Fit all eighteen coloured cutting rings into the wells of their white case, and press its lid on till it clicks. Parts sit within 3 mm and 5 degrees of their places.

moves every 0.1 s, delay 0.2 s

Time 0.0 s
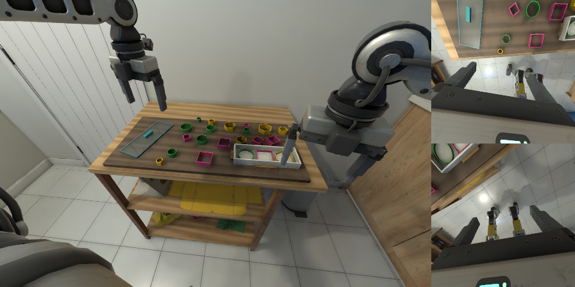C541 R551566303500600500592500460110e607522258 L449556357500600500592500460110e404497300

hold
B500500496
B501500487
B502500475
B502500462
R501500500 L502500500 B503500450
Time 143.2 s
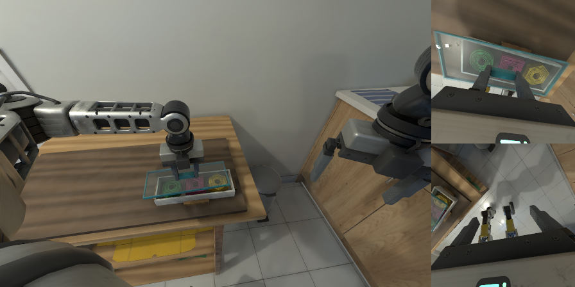C541 R563566293500600500592500460110e616523245 L479603327500600500599500516049e407541313

L502505500500501500500
L500504500
L499502500
L500501500
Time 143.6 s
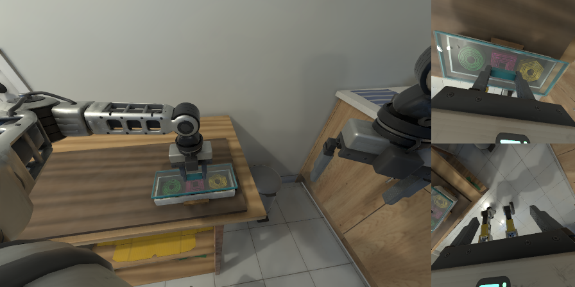C541 R563566293500600500592500460110e616523245 L483604327500600500599500513049e412543316

hold
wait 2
L499504499
L499508499
L499509499
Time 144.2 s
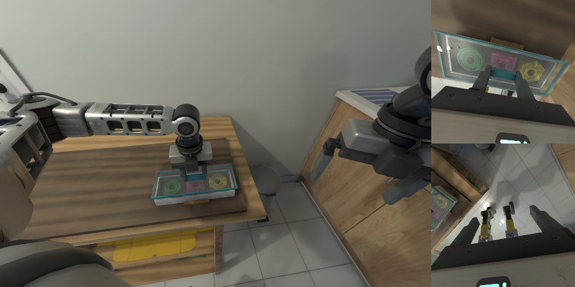C541 R563566293500600500592500460110e616524245 L484605327500600500599500513049e412543316

L500507500
L500505500
L500505500
L500505500
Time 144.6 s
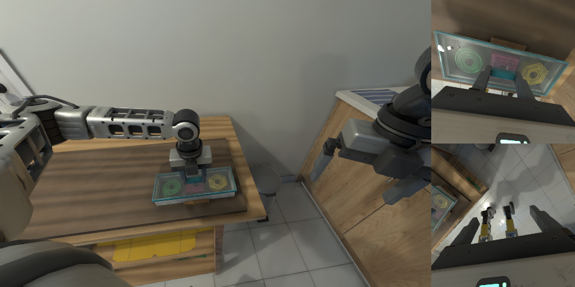C541 R563566293500600500592500460110e616524245 L483608326500600500599500513049e412544316

L500505500
L500507500
L500509500
L500511500
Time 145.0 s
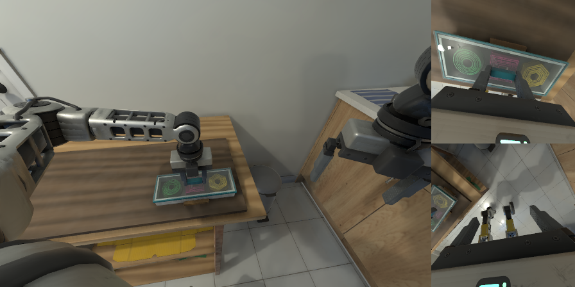C541 R563566293500600500592500460110e616524245 L483610327500600500599500513049e412545316

L499514500
L500515500
L500516500
hold
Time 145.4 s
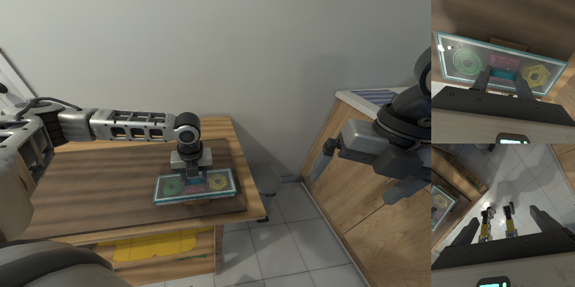C541 R563566293500600500592500460110e616524246 L483610327500600500599500513049e413545316

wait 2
L500511500
L500507500
L500503500
L500499500
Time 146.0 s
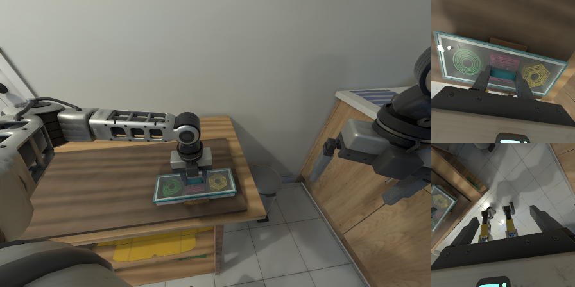C541 R563566293500600500592500460110e616524245 L483610327500600501599500513049e413545316

L500497500
L500495500
hold
hold
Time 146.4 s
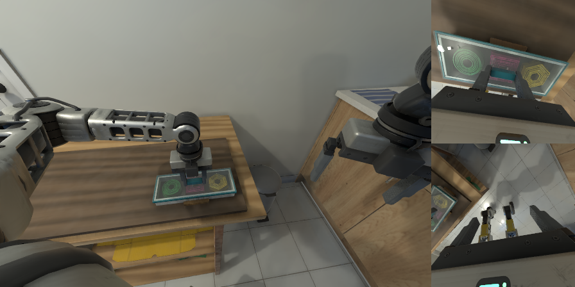C541 R563566293500600500592500460110e616523245 L483609326500600500599500513049e412545316

L500497500
hold
hold
hold
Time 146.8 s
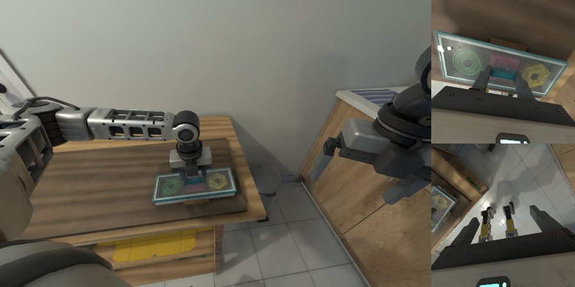C541 R563566293500600500592500460110e616523245 L483609326500600500599500513049e412545315

L500500500
L500502500
L500502500
L501501500500500500515
hold
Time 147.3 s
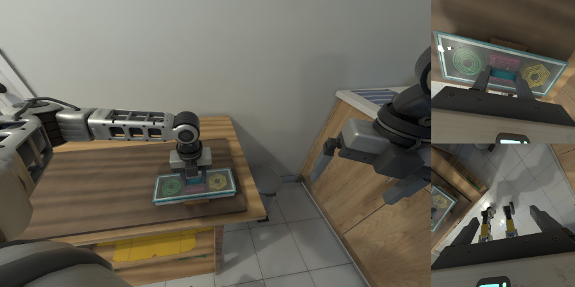C541 R563566293500600500592500460110e616523245 L483610326500600500599500513049e412545315

hold
hold
L499499500
L499492500
L500481499
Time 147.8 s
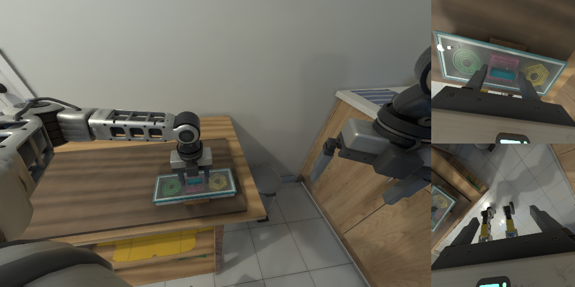C541 R563566293500600500592500460110e616524245 L483610327500600500599500513064e412545316

L501469495
L502460490500500500526e498483502
L503460481
L503464472
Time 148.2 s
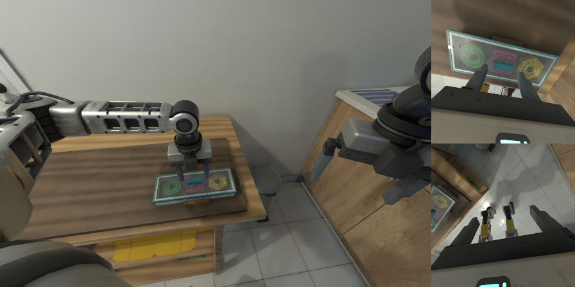C541 R563566293500600500592500460110e616524245 L483600325500600500599500513064e412543316

L504470470
L504476472
L503483479
L502489487
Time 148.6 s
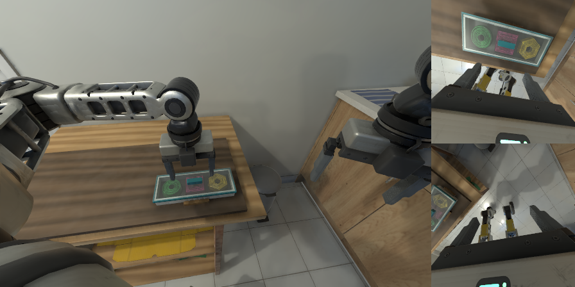C541 R563566293500600500592500460110e616523245 L485585314501600501599499513090e412537317

L501495494
hold
hold
L500500500
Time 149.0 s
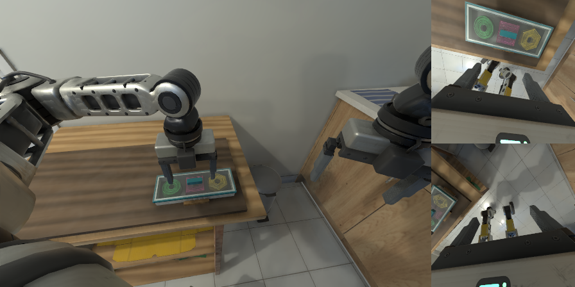C541 R563566293500600500592500460110e616523245 L485581309500600500599500513090e414535318

hold
hold
hold
hold
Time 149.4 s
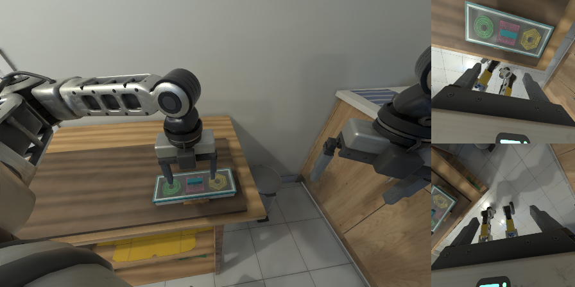C541 R563566293500600500592500460110e616523245 L485581309500600500599500513090e414535318

hold
hold
hold
hold
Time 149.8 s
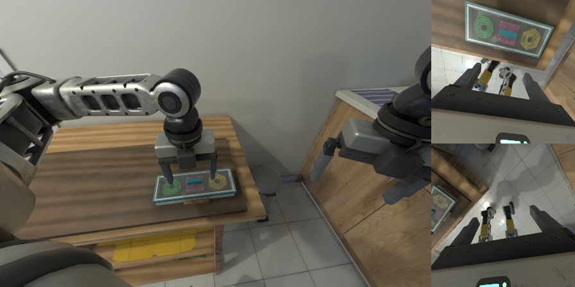C541 R563566293500600500592500460110e616523245 L485581309500600500599500513090e414535318

done
